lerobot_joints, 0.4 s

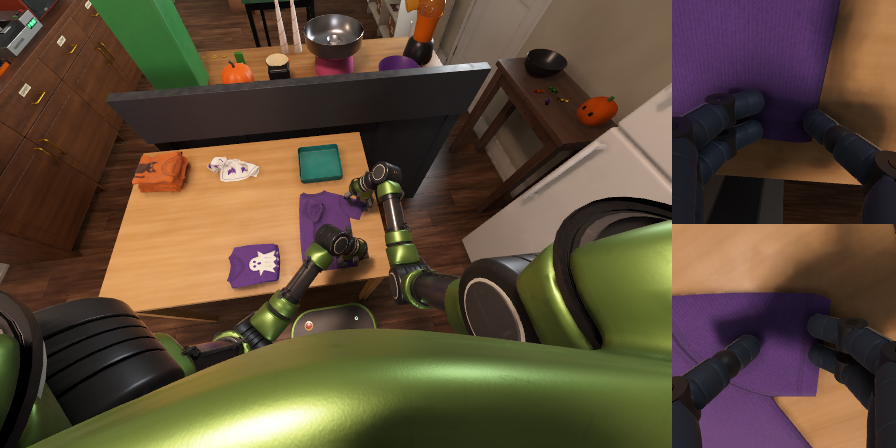R joints 2 10 91 37 -84 114, 554 -170 18, 0 2 -100, -42 -91 -1, 33, tips 0 -25 145, 12 24 146, -12 24 146. L joints -46 -4 107 27 -75 134, 326 -100 18, 0 2 -100, -2 -100 -2, 27, tips 0 22 146, 12 -22 147, -12 -22 147. Torso joints 638. Base. Camera 93 -9 822, 43 -6 -90, -15 -99 0
{"right_j1.pos": 2.1, "right_j2.pos": 9.7, "right_j3.pos": 90.7, "right_j4.pos": 37.4, "right_j5.pos": -83.7, "right_j6.pos": 114.5, "right_grip.pos": 26, "right_thumb_x.pos": 0.0, "right_thumb_y.pos": -25.4, "right_thumb_z.pos": 144.9, "right_index_x.pos": 11.5, "right_index_y.pos": 24.4, "right_index_z.pos": 146.1, "right_middle_x.pos": -11.5, "right_middle_y.pos": 24.2, "right_middle_z.pos": 146.2, "left_j1.pos": -46.0, "left_j2.pos": -4.1, "left_j3.pos": 107.0, "left_j4.pos": 27.4, "left_j5.pos": -74.8, "left_j6.pos": 134.3, "left_grip.pos": 22, "left_thumb_x.pos": 0.0, "left_thumb_y.pos": 22.5, "left_thumb_z.pos": 145.5, "left_index_x.pos": 11.5, "left_index_y.pos": -22.0, "left_index_z.pos": 146.6, "left_middle_x.pos": -11.5, "left_middle_y.pos": -22.0, "left_middle_z.pos": 146.6, "t1.pos": 637.6, "forward.pos": 0.0, "left.pos": 0.0, "turn_left.pos": 0.0}

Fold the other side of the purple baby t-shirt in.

{"right_j1.pos": 2.2, "right_j2.pos": 9.6, "right_j3.pos": 90.5, "right_j4.pos": 37.6, "right_j5.pos": -83.5, "right_j6.pos": 114.2, "right_grip.pos": 1, "right_thumb_x.pos": 0.0, "right_thumb_y.pos": -8.5, "right_thumb_z.pos": 140.1, "right_index_x.pos": 11.5, "right_index_y.pos": 10.8, "right_index_z.pos": 143.1, "right_middle_x.pos": -11.5, "right_middle_y.pos": 10.4, "right_middle_z.pos": 143.3, "left_j1.pos": -46.1, "left_j2.pos": -4.1, "left_j3.pos": 106.9, "left_j4.pos": 27.4, "left_j5.pos": -74.7, "left_j6.pos": 134.2, "left_grip.pos": 8, "left_thumb_x.pos": 0.0, "left_thumb_y.pos": 13.8, "left_thumb_z.pos": 142.9, "left_index_x.pos": 11.5, "left_index_y.pos": -14.3, "left_index_z.pos": 144.5, "left_middle_x.pos": -11.5, "left_middle_y.pos": -14.3, "left_middle_z.pos": 144.5, "t1.pos": 637.3, "forward.pos": 0.0, "left.pos": 0.1, "turn_left.pos": 0.0}
